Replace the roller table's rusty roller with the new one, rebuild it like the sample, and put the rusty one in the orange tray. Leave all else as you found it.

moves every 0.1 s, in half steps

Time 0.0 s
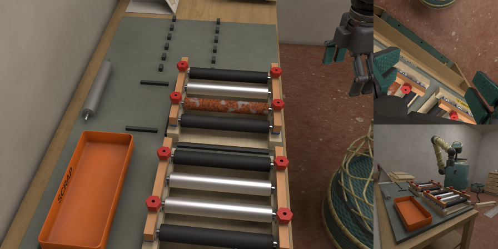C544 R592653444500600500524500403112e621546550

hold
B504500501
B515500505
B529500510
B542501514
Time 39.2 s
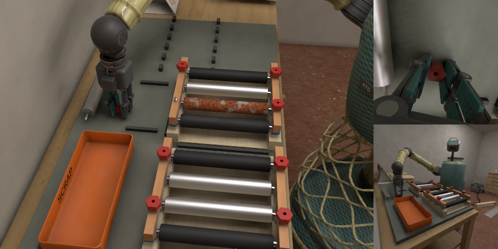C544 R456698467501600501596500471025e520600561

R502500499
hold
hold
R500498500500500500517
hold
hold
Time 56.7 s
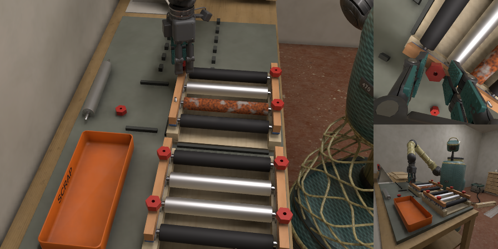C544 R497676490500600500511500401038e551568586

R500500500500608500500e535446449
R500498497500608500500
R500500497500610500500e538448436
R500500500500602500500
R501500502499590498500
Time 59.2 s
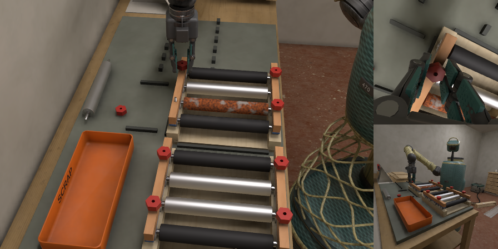C544 R497676490500600501599500513027e542586598

R502498499500396500500
R502498499500396500500e483538517
R502498499500394500500
R502498499500396500500e486536515
R502498499500396500500
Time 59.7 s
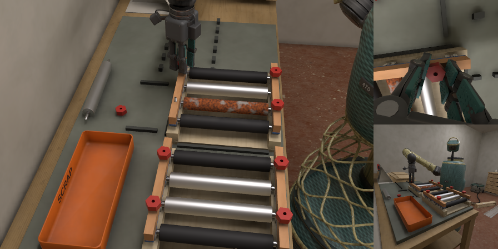C544 R497676490500600500543500590027e537596602

R502498499500396500500
R502498499500396500500e487532509
R502498499500396500500
R502498499500396500500
R502498499500396500500e490526507
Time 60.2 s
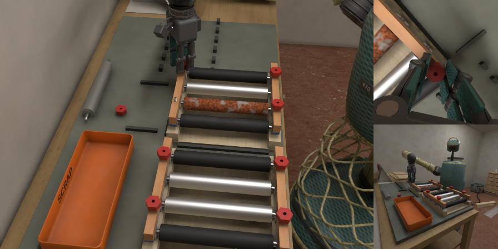C544 R497676490500600500448500586027e534603604

R502498499500400500500
R502498499500434500500
hold
R502498499500496500500
hold
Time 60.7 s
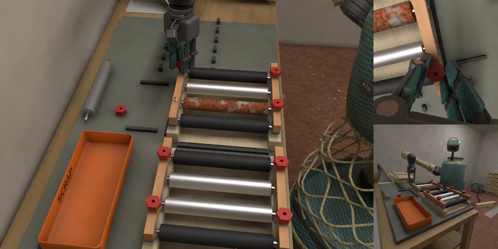C544 R497676490500600500419500559027e533607605

R502498499500502500511
R502498499500508500500
R502500499500516500500
R502500499500532500500e502498499
R500500500500548500500
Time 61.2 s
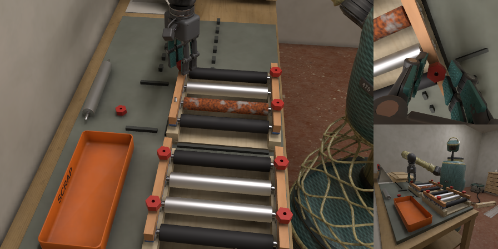C544 R498676490500600500432500573038e533606605

R500500500500572500500
R502498499500594500500e508478494
R502498499500602500500
R500500500499604498500e510476493
R500498500499604498500
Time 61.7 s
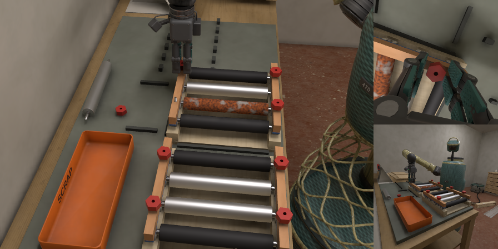C544 R498676490500600499515501599038e536600604

R500498500500604500500e510472490
R502498499500604500500
R502500499500604500500e513470491
R500500500500606500500
R499500498500604500500e514466485
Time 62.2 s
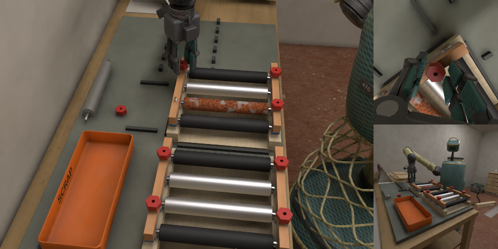C544 R497676490500600500591500542038e539592601

R502498499499604498500
R502498499499604498500e517462483
R502498499502606499500
R499500498500608500500e520458476
R500500500500608500500
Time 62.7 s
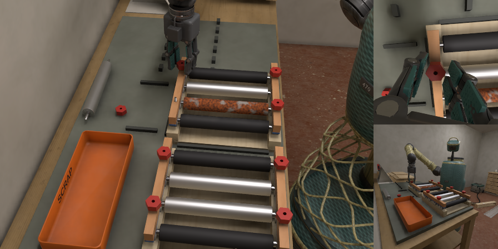C544 R497676490500600500584500445038e544581595

R501500502500610500500e525454470
R502498499500610500500
R500498497500608500500e529450462
R500498500500608500500
R500500500499610498500e533448452
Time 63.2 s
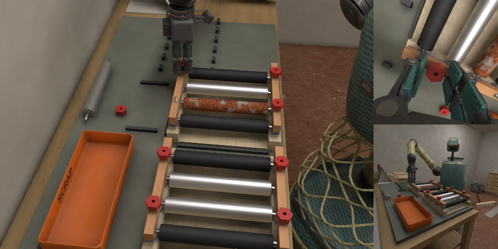C544 R497676491500600500495500400038e552567585

R502498499499610498500e533448447
R502498499500610500500e536448440
R502500499500604500500
R502500499500592500500e535458439
R500498500502572499500
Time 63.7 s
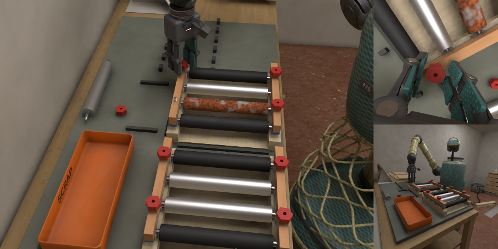C544 R498676490500600500416500446038e562553569

R498500501500546500500
R500500500500520500485
R502500499500500500500
R500498500500484500500e492508516
R500500500500466500500
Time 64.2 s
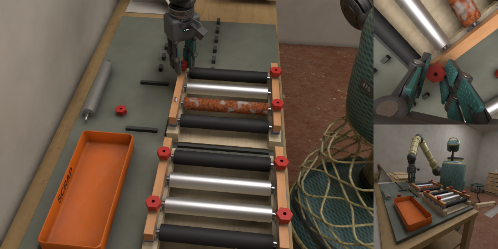C544 R497676490500600500413500451027e564551566

R500500500500446500500e477526541
R502500499500418500495
R502500499500398500500e460552568
R502498499500392500500
R500498500500390500500e459558563
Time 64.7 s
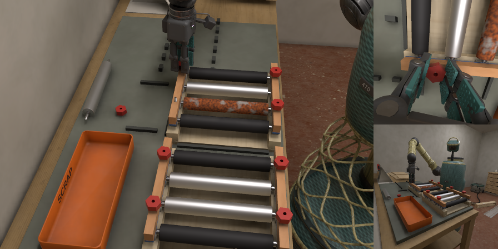C544 R497676490500600501479501402027e556562580

R500498497500390500500
R500498497499390498500e464558550
R500498497499390498500
R500498497500390500500e470556541
R502498499498390501500
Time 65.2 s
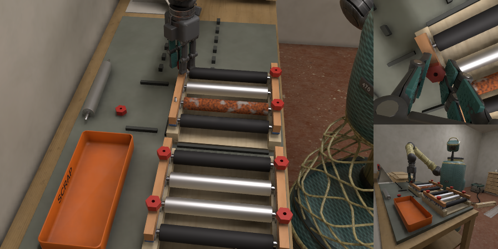C544 R497676490500600501574501433027e546577592

R502498499497390500500e476550532
R500498497500392500500e477546526
R500498497500392500500
R500498497500394500500e481542521
R502498499500394500500
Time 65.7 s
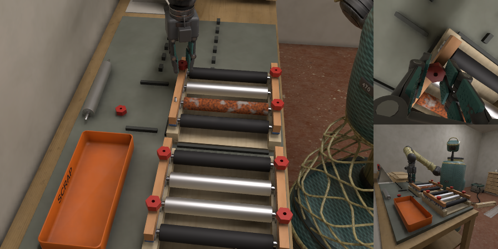C544 R497676490500600500596500529027e540589599

R502498499500396500500e484536516
R502498499500396500500
R502498499500396500500e486534512
R502498499500396500500
R502498499500396500500e487532509
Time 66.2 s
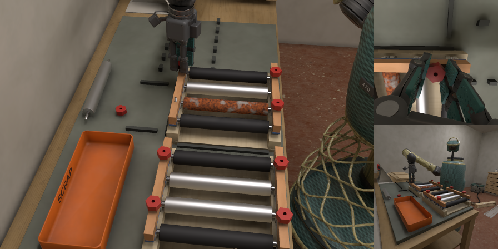C544 R497676490500600500529500596027e537598603

R503498498500394500500
R503498498500396500500e489528508
R503498498500396500500
R502498499500394500500
R502498499500396500500e490526507
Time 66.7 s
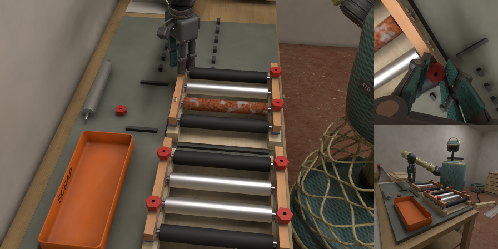C544 R497676490500600500435500576027e534605605

R502498499500428500500
R503498500500470500500
hold
hold
R502498499500508500511
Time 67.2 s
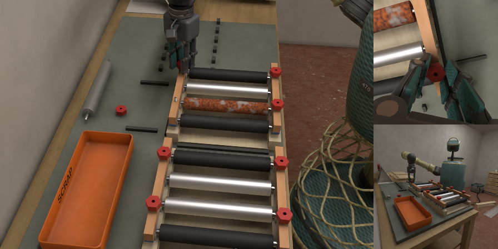C544 R497676490501600500420501560027e533608605

R502498499500518500500
R502498499500534500500
R502500499500552500500e503490498
R502500499500576500500
R500500500500594500500e508480494
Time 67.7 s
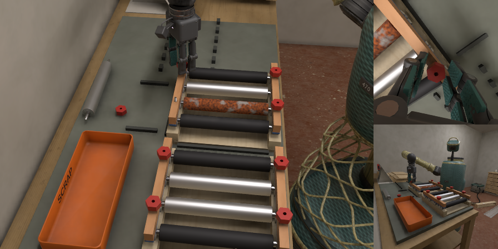C544 R498676490500600500459500591038e534605605

R502498499500602500500
R502500499500604500500e510474493
R500498500500604500500
R500500500500604500500e511474492
R500498500500606500500
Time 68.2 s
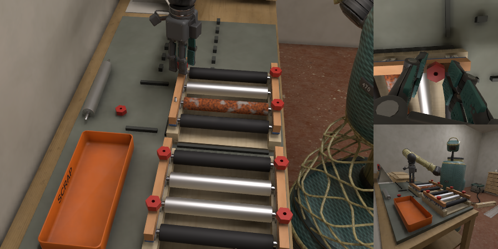C544 R498676490500600500553500585038e537598603

R502500499499606498500e512470489
R500498497500604500500
R500498500500604500500e514466485
R502498499500604500500
R500498500500604500500e517466483
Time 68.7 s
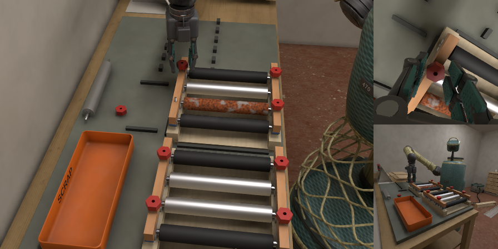C544 R498676490500600500600500501038e541588599

R500500500500606500500
R500500500499606498500e519460479
R502498499499608498500e522456475
R502498499500610500500e524454471
R502498499500610500500
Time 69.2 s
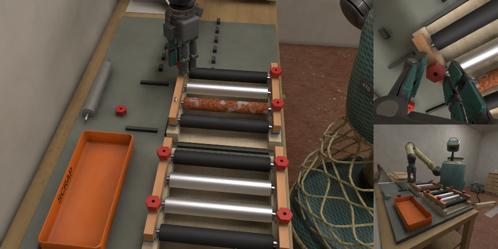C544 R498676490500600500553500415038e547577593

R500498500500610500500e529448462
R500500500502610499500
R499500498500610500500e531448451
R500498497500610500500
R502498499499610498500e537448445
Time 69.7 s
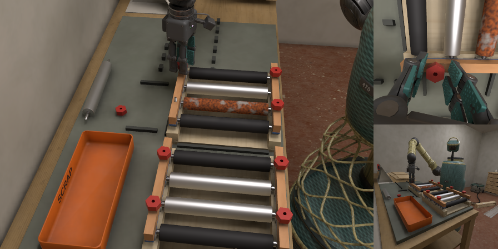C544 R497676490500600500453500412038e556562580

R502498499500602500500
R500500500500590500500e534458444
R500500500500570500500
R500500500500542500500
R500500500500518500462
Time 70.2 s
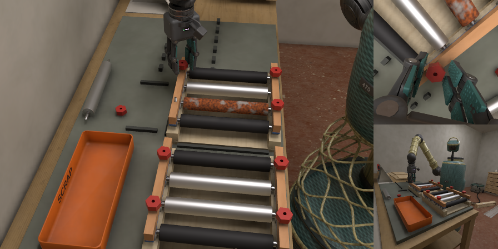C544 R497676490500600500409500458038e564552567

R502498499500500500500
R500498500500482500500e491510519
R500498500500464500500
R500498500500444500500e476528542
R500498500500416500500
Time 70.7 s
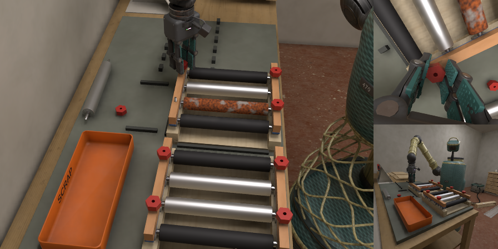C544 R497676490500600500428500431027e561555572

R500498500500398500500e462550564
R500498500500394500500
R499498498500392500500e463556558
R499498498500392503500
R499498498498392501500e467556548
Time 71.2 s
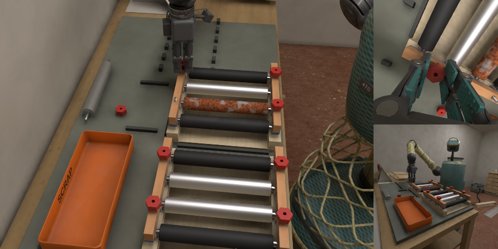C544 R498676490500600500520500402027e551569587

R499498498500390500500
R499498498498392501500e472552537
R499498498500392503500e473552534
R499498498500392503500
R500498497498392501500e478544525
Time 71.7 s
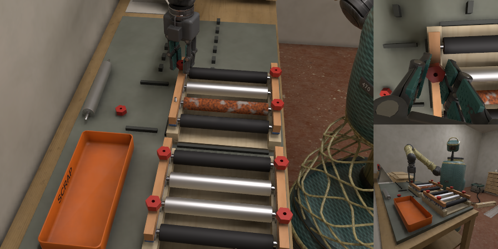C544 R497676491501600501594500467027e543583596

R500498497498392501500
R500498497498392501500e482542520
R500498497498392501500
R500498497498392501500e484540519
R500498497498392501500
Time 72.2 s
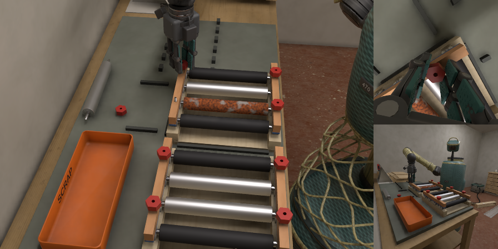C544 R497676490500600501577499563027e538593601

R500498497498396501500e486536515
R502498496498398501500
R503498498498398501500
R503498498498398501500e490530510
R502498499500396500500
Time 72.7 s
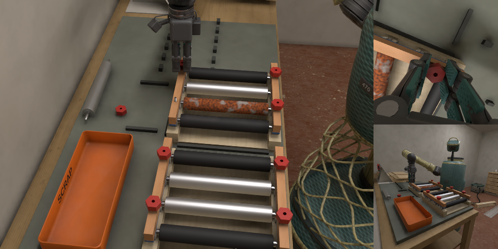C544 R497676490500600500491500600027e535601604

R502498499500396500500e490530510
R502498499500398500500
R502500499500406500500
R502496499500440500500
R502492499
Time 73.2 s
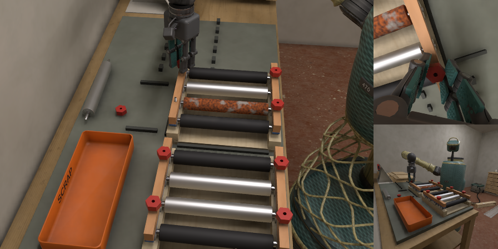C544 R497675490500600500425500566027e533607605

Re497508502
hold
hold
hold
hold
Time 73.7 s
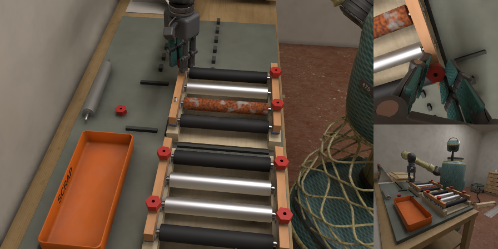C544 R497675490500600500425500566027e533608605

hold
R500486500
R498470501
R491458509500506500500
R478458518500514500500
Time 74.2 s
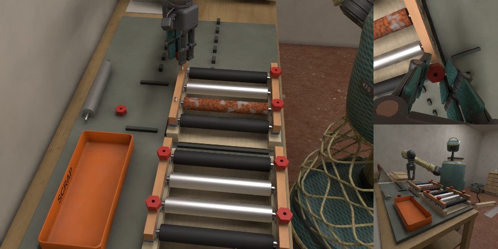C544 R496668492500600500427500569027e534606606

R458472534500526500500
R441488552500536500500
R429498562500544500500e510514525
R425500563500548500500e507518524
R423500564501548502500
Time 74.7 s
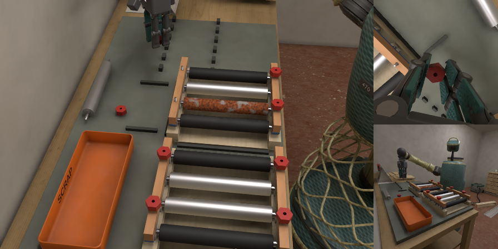C544 R478666507501600499458501591027e537608612

R423500564501548502500
R428500561501548502500
R433504557501546502500
R450520543501542502500e497514507
R468540528501540502500
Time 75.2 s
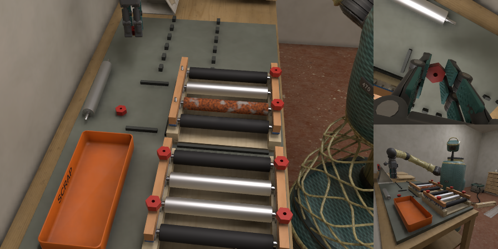C544 R461669521500600500500500600027e538610614

R484568512501542502500
R497588502500544500500
R500592497500544500500e490528503
R502584499500540500500
R502566499500524500500
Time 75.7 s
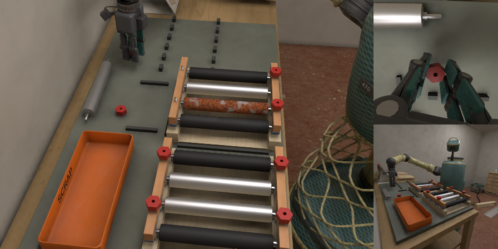C544 R460692523500600500538500593027e535616615

R502544499498510501500
R502530499
R500520497
R500510497
R502502499
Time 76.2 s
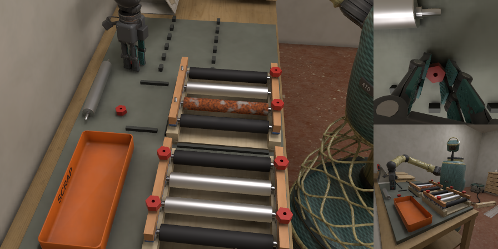C544 R460698522500600500540500592027e534618615

hold
hold
R499498498500500500515
hold
R502500499
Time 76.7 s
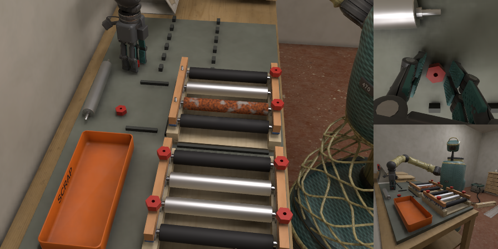C544 R460698522500600500540500592042e534618615

hold
R502496499
R500482500
R500466500
R502438499501506502500e508482501
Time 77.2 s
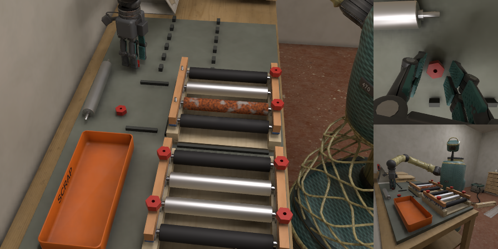C544 R460693523500600500540500591042e535616615

R502414499503516505489e513472501
R502398499506528508500e517458496
R502396496508538511500e516450488
R510416486508540511500
R522444472509538509500
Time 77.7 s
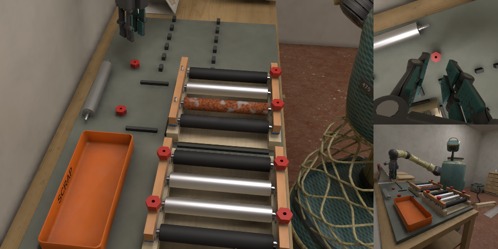C544 R461669520492599506566501575031e539605613

R539472448510538507500
R555490425511540509500e488452442
R564498413513542508500e485450427
R565500412513544508500e485446413
R565500412515544507500e486446404
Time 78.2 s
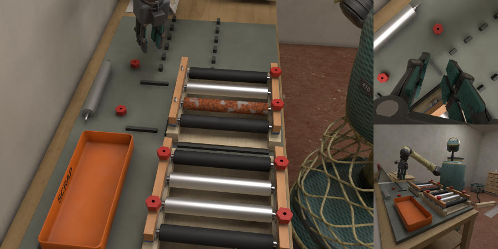C544 R476666500489597522590500544031e537591596

R567498411513544505500e486448397
R567498411514544502500e489452390
R564500413514544502500e490458389
R556504426513540501500e494470401
R543510443510534500500e494482419
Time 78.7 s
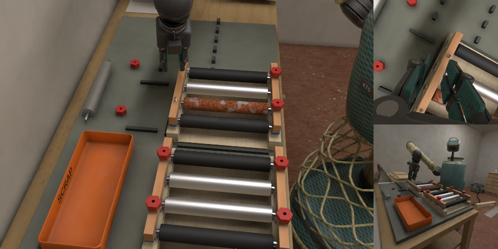C544 R493667478498593538600500506031e534579567

R526530467509528499500e488498442
R511550485507524500500e483512458
R502558496504516499500e481520477
R500554500e484520487
R500546500e485518493
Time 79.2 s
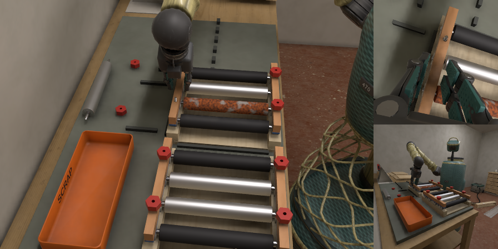C544 R496680475504591542600500491031e530582556

R500534500500500500500
R500518500
hold
R502500499
hold
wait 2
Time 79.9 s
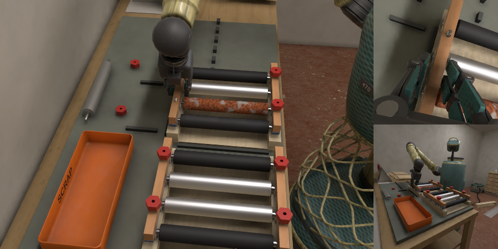C544 R496684474504591542600500491031e529583555

R500498500500500500469
hold
hold
R500500500
R500496500
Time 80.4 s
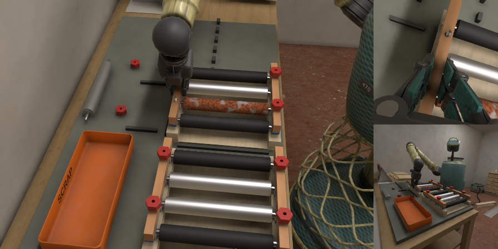C544 R496683474504591542600500490018e529583555

R500486500
R500474500
R502464499
R502462499e509488509
R500460500e509490509
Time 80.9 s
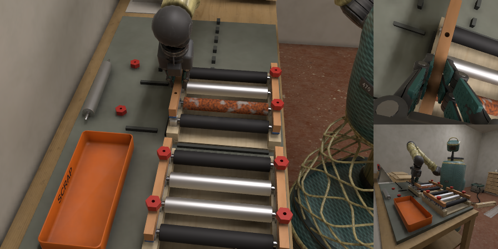C544 R496676475504591542600500491018e531581556

R500462500
R502470499
R502480499
hold
hold
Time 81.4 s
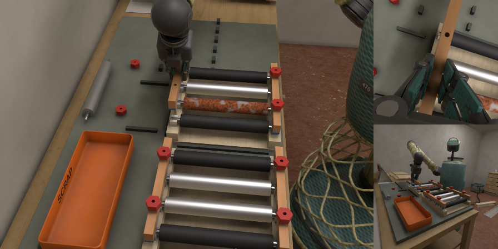C544 R496671475504591542600500490018e533578557

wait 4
R502500499
hold
hold
hold
R488498501
